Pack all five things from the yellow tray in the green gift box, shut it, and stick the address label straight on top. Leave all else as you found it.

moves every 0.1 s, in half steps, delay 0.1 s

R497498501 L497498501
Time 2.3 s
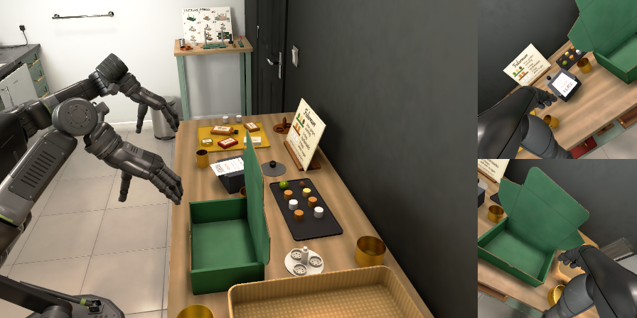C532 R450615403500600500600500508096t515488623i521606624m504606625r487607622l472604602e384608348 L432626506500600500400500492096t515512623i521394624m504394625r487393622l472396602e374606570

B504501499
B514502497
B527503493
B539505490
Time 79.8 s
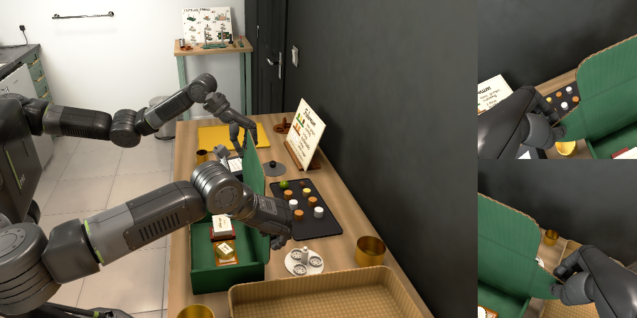C532 R512631390496595531599500513000t515540625i521553625m504553625r488553622l473551610e420595336 L502631472504595469401500487000t515463625i521450625m504450625r487452622l473451609e408623503

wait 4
L496498500
hold
hold
R493498502499510502500 L494498500499490504500e501494503
R489498500500520506500 L487500499499480508500e502490507
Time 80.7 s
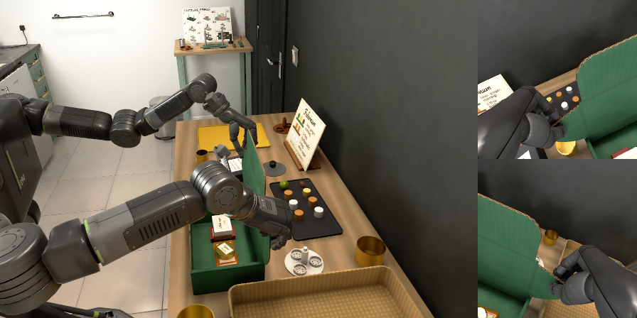C532 R512631390496595531599500512000t515541625i521554625m503554625r488553622l473551610e420595336 L502631472504595469401500487000t516463625i522450625m504450625r487452622l473451609e408623503

R485500501500528511500 L484500498498470510500e501490509
R484500503499534513500 L482500497496466511500t501478491r501503499e502488507
R482502502499538513500 L482502495496464511500e503486503
R481502504501538513500 L483502494494464511500e506482500
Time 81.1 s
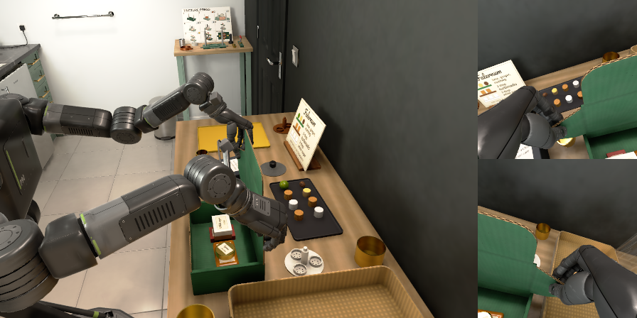C532 R510631389496595531599507492000t514540625i521553625m503554625r487554622l473551610e420593335 L499631472504595469406493466000t515463625i522451625m504450625r487451622l473451609e409621505

R483502506504536512500 L484502492493464512500t502477491i499508497r501505498e505478498
R483502506504538512500i500493497 L485502490491462512500e504480495
R484502509506538513500 L485502488491462512500e503480493
R483502511506538513500 L485502488490464509500e505482491
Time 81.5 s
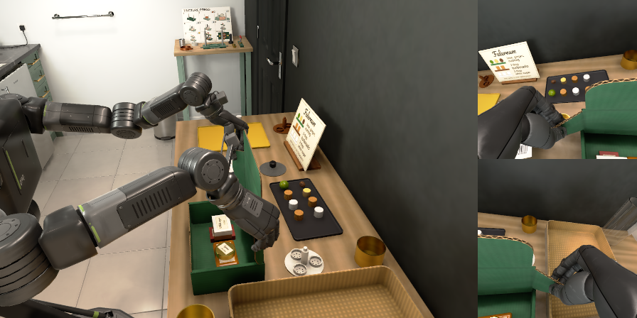C532 R507631390497594535593515467000t514540625i521553624m503554625r487554622l473551610e420591336 L496631471505594466419484444000t515463625i522451625m504450625r487451622l473451609e409618506

R483502511506536513500 L486502486490464509500e503480493
R482502513507536511500 L487502484490464509500e504476489
R484502513508538512500 L489502485488464508500e505476487
R484502513511538511500 L489502483486464508500e503480486
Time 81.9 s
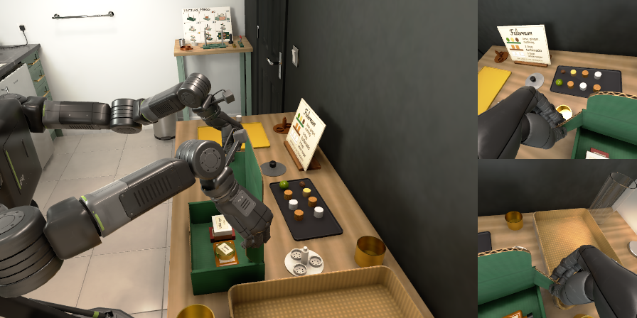C532 R504631392500592539581523446000t515540625i521553625m503554625r488553621l473551610e421589338 L494631468509592462437476427000t515463625i522451625m504450625r487451622l473451609e410613505

R484502513511536511500 L489502483487462506500e503482486
R482504514512536509500 L487502482488462504500m501503499e502486490
R482504514512536509500 L488502481486464503500e501486492
R484504515512538507500 L488502481485464501500e502488494
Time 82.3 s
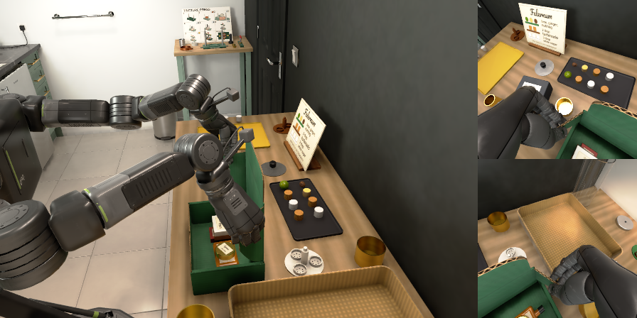C532 R502631394506589545563531429000t515540625i521554625m503555625r488553621l473551610e422588340 L492631466517590459458469415000t515464625i522450625m504449625r487451622l473451609e410610503

R483504517515536506500 L490502481485466499500e501490496
R483506517516534502500 L490504481484466496500e501498498
R481506516513532499500 L488504481487468495500e500496500
R481508516510532495500 L486506480490468492500e499500502
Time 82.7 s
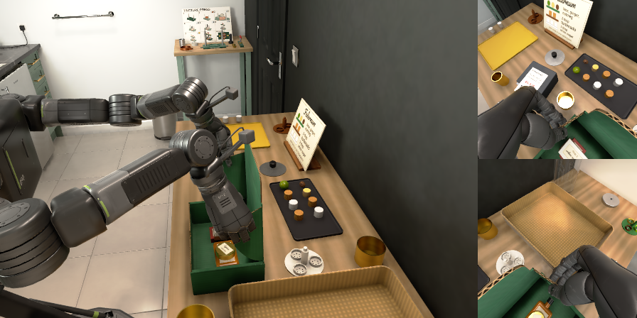C532 R500631396517586549544538418001t515539625i521555625m503555625r488553621l473551610e422587340 L491632463528586458480462410000t516464625i522450626m505449626r487451622l473451609e411608503

R475512516511532489500 L482508480492470486500e499518504
R469516514511530483500 L476512480494472481500e498536506
R464522510511522476500 L470518482495478473500
R461526507511514470500 L465522485498486465500
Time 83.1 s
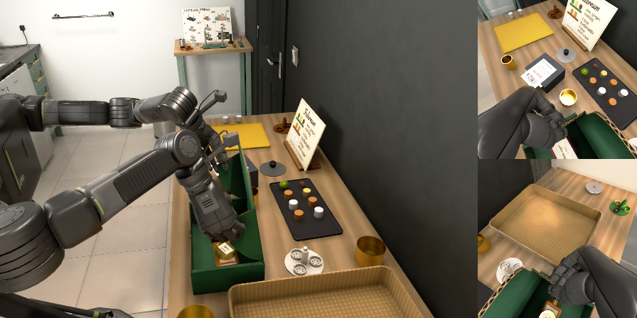C532 R496633398536581546529538412001t515539625i521555625m503556625r488553621l473551610e421588339 L487633460546582464495462407000t516464625i522450626m505448626r487451622l473451609e410610503

R458532503511506466500 L462528488500494461500
R459536501510502463500 L460532491500500461500
R461540500510498463500 L462534492500502460500
R464542499510496463500 L466536494502504460500
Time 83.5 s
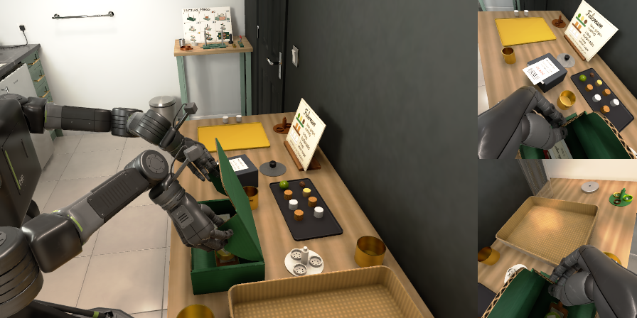C532 R489638398557567547533533412001t515539625i521554625m503555625r488553621l473551610e416593331 L480638458566568469491466406000t516464625i522450626m505448626r487451622l473451609e408621510

R468542499507490464500 L470536495503510463500t501475490m500504499r501505497e479540539
R474538496502488467500 L473532498506514466500
R479532499500488472500 L479526499508514473500
R485524501501488481500 L485518499505512481500e482530519
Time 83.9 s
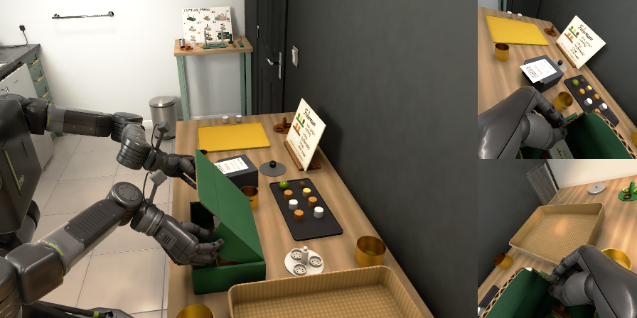C532 R483644396570551550544524414001t515539625i521555625m503556625r488553621l473551610e411600325 L475645458580552469479475405000t516464625i522450626m504448626r487451622l473451609e404629518

R493514502 L492510499502508490500e488524510
R497508503501494498500t500522491m501492497
hold
R500502506502496501500
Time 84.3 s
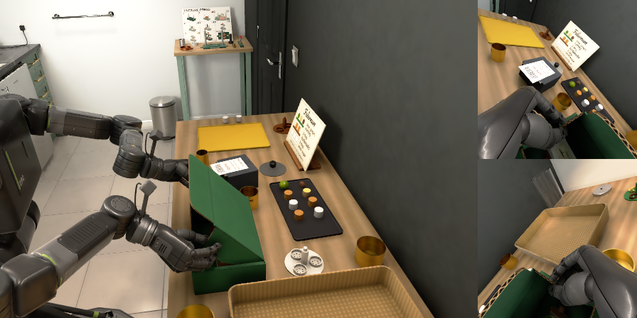C532 R482646396571547552549520415001t515539625i521555625m504556625r488553621l473551610e409603323 L473647458582548468476479405000t516464625i522449626m504448626r487451622l473451609e402633520

R500502506
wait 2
L498496499t500487496i499505498m500502499r501502499
L496496500t501500500i500499500m500501500r500501500e490516503
L495496502t500501500m500499500r500499500l500499500e489522502
